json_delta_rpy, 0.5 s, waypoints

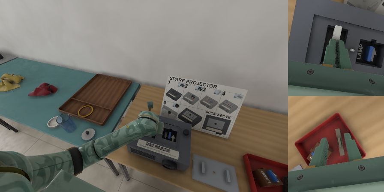R 428 -543 162, 48 -18 -86, -36 -93 -1, 34. L 447 96 134, 51 1 -86, 3 -100 0, 5. Base. Camera 126 28 671, 67 24 -70, 34 -94 0

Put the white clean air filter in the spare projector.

{"right": {"position": {"x": -0.7, "y": 0.3, "z": -0.1}, "rotation": {"roll": -0.1, "pitch": 0.1, "yaw": 0.0}}, "left": {"position": {"x": 0.0, "y": 0.0, "z": -18.0}, "rotation": {"roll": 0.0, "pitch": 0.1, "yaw": 0.0}, "grip": 0.00}, "base": {"forward": 0.1, "left": 0.4, "turn_left": 0.0}}
